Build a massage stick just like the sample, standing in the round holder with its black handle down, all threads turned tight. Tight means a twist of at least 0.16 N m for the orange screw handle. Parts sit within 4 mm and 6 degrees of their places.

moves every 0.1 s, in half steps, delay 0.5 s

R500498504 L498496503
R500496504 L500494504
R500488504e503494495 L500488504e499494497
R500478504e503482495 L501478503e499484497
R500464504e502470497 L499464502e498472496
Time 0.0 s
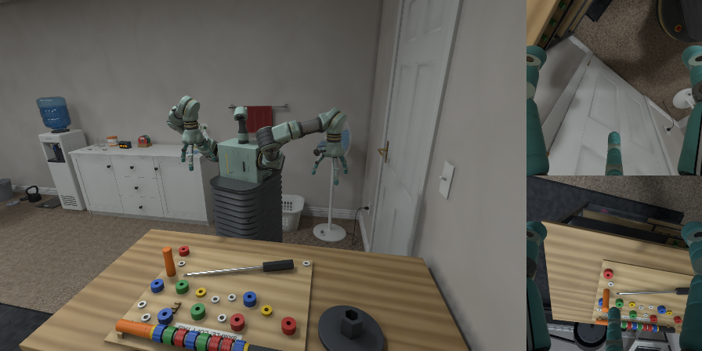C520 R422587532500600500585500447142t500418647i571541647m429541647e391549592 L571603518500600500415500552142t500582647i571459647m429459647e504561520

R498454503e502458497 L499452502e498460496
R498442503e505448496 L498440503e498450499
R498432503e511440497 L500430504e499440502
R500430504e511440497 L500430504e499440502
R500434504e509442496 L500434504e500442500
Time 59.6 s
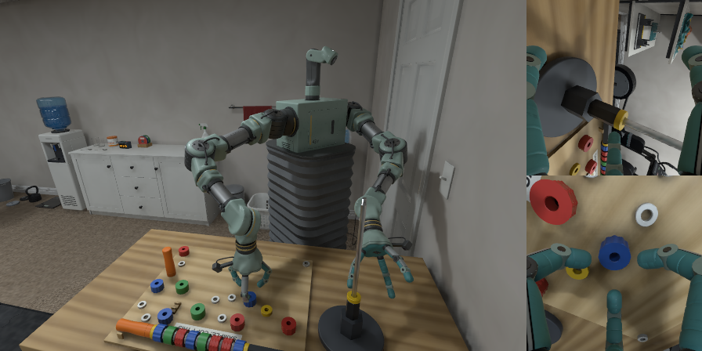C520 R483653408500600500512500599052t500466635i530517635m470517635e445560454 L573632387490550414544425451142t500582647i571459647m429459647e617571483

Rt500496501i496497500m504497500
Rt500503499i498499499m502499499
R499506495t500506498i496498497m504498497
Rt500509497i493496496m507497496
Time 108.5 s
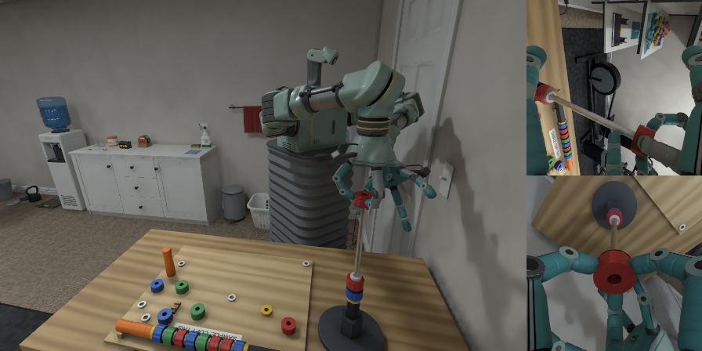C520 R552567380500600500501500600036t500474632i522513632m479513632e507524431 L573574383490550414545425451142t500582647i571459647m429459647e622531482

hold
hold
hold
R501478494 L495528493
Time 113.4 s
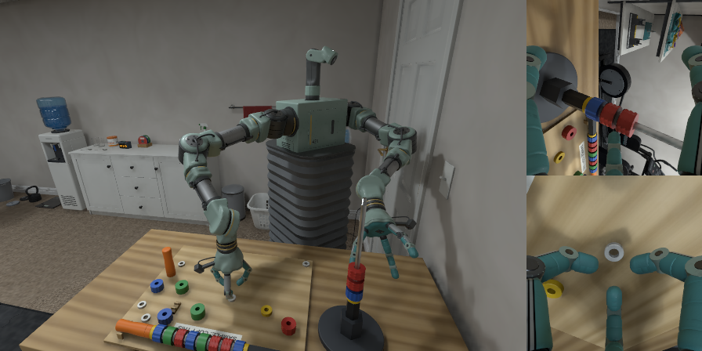C520 R469655412500600500501500600037t500474632i522513633m477513633e440558459 L573615387490550414545425451142t500582647i571459647m429459647e624561482

Rt500499500i499500500m504497500
R498508496t500500499i498499498m502499498
Rt500503498i495497497m504498497
Rt500504498i494497497m505498497
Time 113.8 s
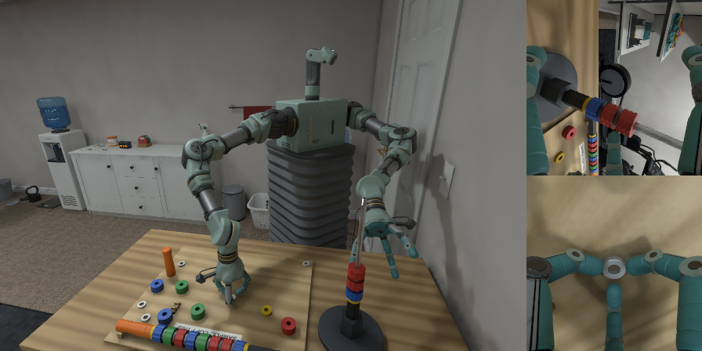C520 R469664412500600500501500600026t500479632i518510633m482511633e442562457 L573615387490550414545425451142t500582647i571459647m429459647e624561482

Rt500503499i495497498m504498498
R498494496
R498472496
R504440493
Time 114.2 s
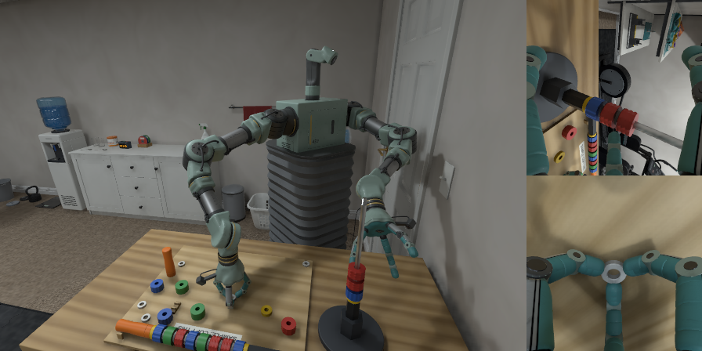C520 R469665412500600500501500600022t500480632i516509632m484509632e442562456 L573614387490550414545425451142t500582647i571459647m429459647e624561482

R514406487t500503498
R533384482
R551374476
R565372471
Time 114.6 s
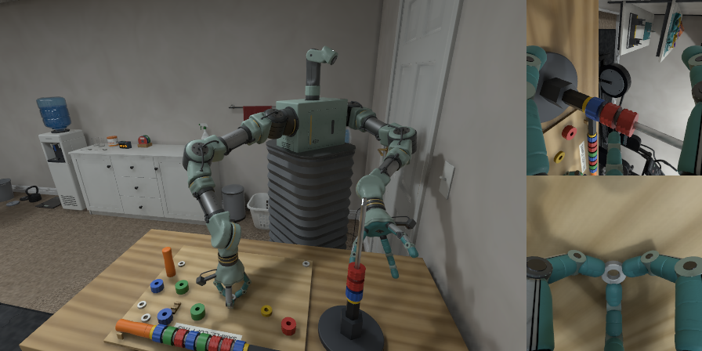C520 R469665413500600500501500600021t500481632i516509632m484509632e442562456 L573615387490550414545425451142t500582647i571459647m429459647e624561482

R573374466
R576374465e515468479
R578374465e523468472
R578374465e528464468
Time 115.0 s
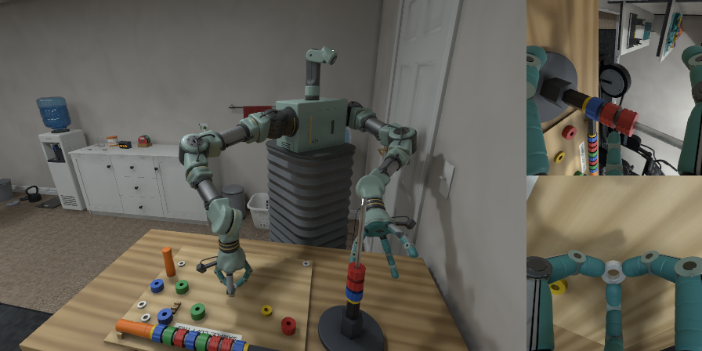C520 R471651411500600499501501600021t500481632i516509632m484509632e439558459 L573615387490550414545425451142t500582647i571459647m429459647e624561482

R579376467
R580376466 L499492495
R580376466 L499468495
R578376465i496496497 L499438495e531436502
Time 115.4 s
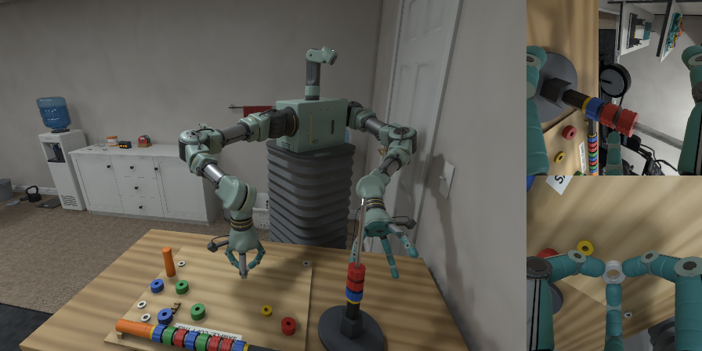C520 R484628406500600499501501600021t500481632i516509632m484509632e441552456 L573615387490550414545425451142t500582647i571459647m429459647e624561482

R578374465 L499414495e533418503
R580374466 L499398495
R580374466 L499390495
R581376464 L499388495
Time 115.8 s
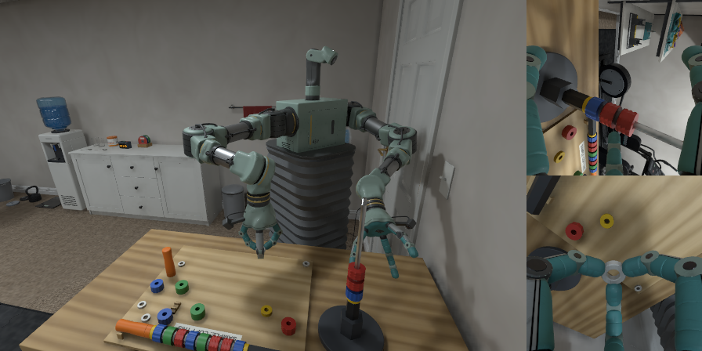C520 R497608401500600500501500600021t500481632i516509632m484509632e448547450 L573613387490550414544425451142t500582647i571459647m429459647e624560482

R581378464 L500390493
R585378461 L499396490
R592384461 L498412483
R601398457 L495434476
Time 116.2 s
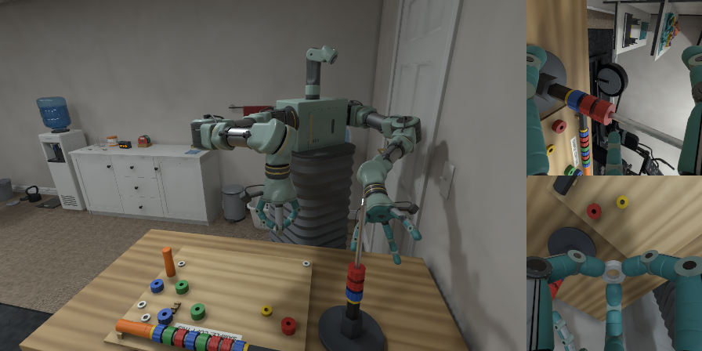C520 R509588397500600500501500600021t500481632i516508632m484509632e458538442 L573598387490550414545425451142t500582647i571459647m429459647e625548482

R616420452 L495454469
R621448448 L496470467
R620480449
R606506453
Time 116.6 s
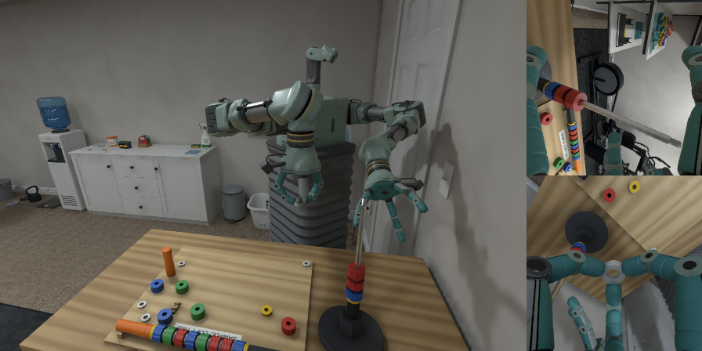C520 R520571392500600500501500600021t500481632i516508632m484509632e468530438 L573583387490550414545425451142t500582647i571459647m429459647e626538482

R585526461
R559530470
R532522481
hold
